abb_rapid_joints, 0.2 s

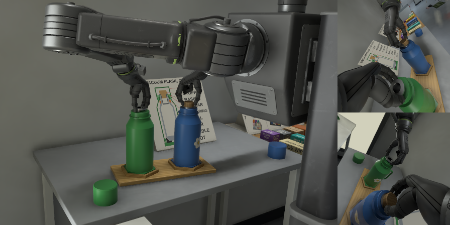R joints 94 41 -101 131 56 -58 56, 414 -28 242, 0 -1 -100, 71 70 0, 28, tips 13 18 105, 20 59 105, 5 59 106, -9 36 47, -18 35 42. L joints 101 56 -111 115 101 -41 -16, 466 134 238, -1 0 -100, -38 93 1, 36, tips 13 -13 104, 20 -62 105, 5 -62 105, -8 -35 47, -18 -35 43. Torso joints 752. Base. Camera -402 738 501, 74 -62 -26, -63 -77 3
T_ROB_R: MoveAbsJ [93.6,41.4,-100.6,131.0,56.2,-58.3,55.6], vmax, fine, tool0;
T_ROB_R: g_MoveTo 27.7;
T_ROB_R: Set_thumb [12.5,18.2,104.5];
T_ROB_R: Set_index [20.1,58.6,105.4];
T_ROB_R: Set_middle [5.1,58.5,105.5];
T_ROB_R: Set_ring [-8.6,35.9,47.0];
T_ROB_R: Set_little [-18.3,35.1,42.5];
T_ROB_L: MoveAbsJ [101.4,56.2,-110.8,114.6,101.1,-41.3,-16.0], vmax, fine, tool0;
T_ROB_L: g_MoveTo 35.6;
T_ROB_L: Set_thumb [12.8,-13.4,104.4];
T_ROB_L: Set_index [20.1,-61.5,105.3];
T_ROB_L: Set_middle [5.2,-61.7,105.3];
T_ROB_L: Set_ring [-8.4,-35.5,47.3];
T_ROB_L: Set_little [-18.3,-34.9,42.7];
Set_torso [752.0];
Set_base [0.0,0.0,0.0];

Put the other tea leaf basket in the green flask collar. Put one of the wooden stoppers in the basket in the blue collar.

T_ROB_R: MoveAbsJ [93.9,41.4,-100.5,131.0,56.6,-58.4,55.5], vmax, fine, tool0;
T_ROB_R: g_MoveTo 28.8;
T_ROB_R: Set_thumb [12.5,17.2,104.6];
T_ROB_R: Set_index [20.2,59.6,105.5];
T_ROB_R: Set_middle [5.4,59.4,105.4];
T_ROB_R: Set_ring [-8.9,35.3,46.7];
T_ROB_R: Set_little [-18.0,35.1,42.4];
T_ROB_L: MoveAbsJ [101.7,56.4,-111.0,115.0,100.4,-41.2,-14.6], vmax, fine, tool0;
T_ROB_L: g_MoveTo 36.8;
T_ROB_L: Set_thumb [12.8,-12.4,104.4];
T_ROB_L: Set_index [20.2,-62.6,105.4];
T_ROB_L: Set_middle [5.2,-62.8,105.3];
T_ROB_L: Set_ring [-8.6,-35.2,47.3];
T_ROB_L: Set_little [-18.0,-34.9,42.5];
